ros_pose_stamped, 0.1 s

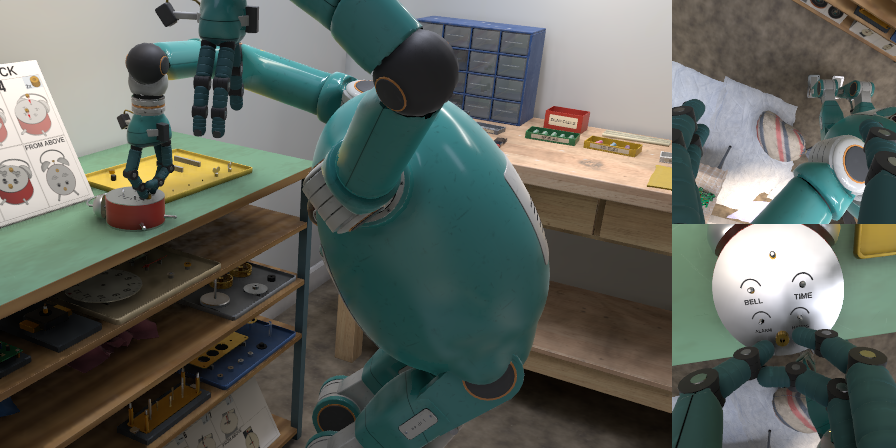R 481 -29 75, 0 0 -100, -49 -87 0, 1, tips 0 -17 146, 12 15 147, -12 -13 125. L 248 362 328, 0 0 -100, 0 -100 0, 126, tips 0 75 145, 12 -74 147, -12 -74 147. Base. Camera 14 1334 559, 8 -93 -36, -99 -11 6
right_pose: {position: {x: 0.4809, y: -0.0287, z: 0.0750}, orientation: {x: 0.967, y: -0.254, z: 0.002, w: 0.001}}
right_gripper: {position: 0.0007}
right_thumb: {thumb_x: 0.0000, thumb_y: -0.0171, thumb_z: 0.1459}
right_index: {index_x: 0.0115, index_y: 0.0150, index_z: 0.1467}
right_middle: {middle_x: -0.0115, middle_y: -0.0134, middle_z: 0.1252}
left_pose: {position: {x: 0.2484, y: 0.3625, z: 0.3275}, orientation: {x: 1.000, y: 0.000, z: 0.000, w: 0.000}}
left_gripper: {position: 0.1261}
left_thumb: {thumb_x: 0.0000, thumb_y: 0.0751, thumb_z: 0.1454}
left_index: {index_x: 0.0115, index_y: -0.0741, index_z: 0.1465}
left_middle: {middle_x: -0.0115, middle_y: -0.0741, middle_z: 0.1465}
base: {forward: 0.0000, left: 0.0000, turn_left: 0.000}

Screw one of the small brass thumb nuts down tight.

right_pose: {position: {x: 0.4811, y: -0.0288, z: 0.0728}, orientation: {x: 0.967, y: -0.255, z: 0.002, w: 0.001}}
right_gripper: {position: 0.0004}
right_thumb: {thumb_x: 0.0000, thumb_y: -0.0156, thumb_z: 0.1454}
right_index: {index_x: 0.0115, index_y: 0.0153, index_z: 0.1464}
right_middle: {middle_x: -0.0115, middle_y: -0.0137, middle_z: 0.1255}
left_pose: {position: {x: 0.2484, y: 0.3624, z: 0.3275}, orientation: {x: 1.000, y: 0.000, z: 0.000, w: 0.000}}
base: {forward: -0.0001, left: 0.0000, turn_left: 0.000}
